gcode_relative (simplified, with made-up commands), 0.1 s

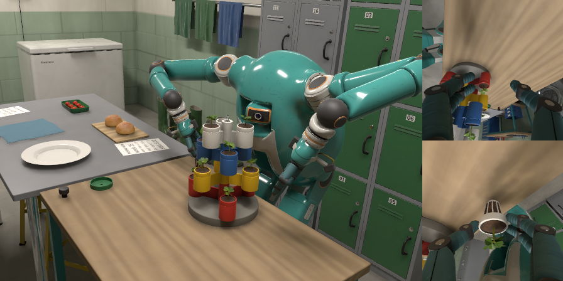R 266 -168 73, -31 33 -89, -73 -69 0, 45, tips 0 -31 145, 12 30 146, -12 31 147. L 379 365 201, 18 -40 -90, 91 42 0, 61, tips 0 40 146, 12 -39 147, -12 -39 147. Base. Camera 1118 1011 675, -57 -74 -35, -80 60 3

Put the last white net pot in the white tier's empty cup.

T1 G91 G1 X7.7 Y4.6 Z17.9 A0.0 B0.0 C-1.3 S29.9
T2 G91 G1 X0.0 Y0.0 Z0.0 A0.0 B0.0 C0.0 S62.1
